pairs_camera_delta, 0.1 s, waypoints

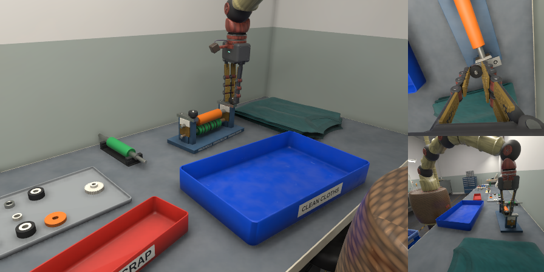R 99 -134 1092, -2 92 40, -49 -36 80, 25. Base. Camera 434, 2 -92 -39

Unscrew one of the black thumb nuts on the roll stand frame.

position x=+0 y=+0 z=+0 rotation rx=+0.3 ry=-17.4 rz=-7.4 grip=-9 | base forward=+1 left=+0 turn_left=+0.0
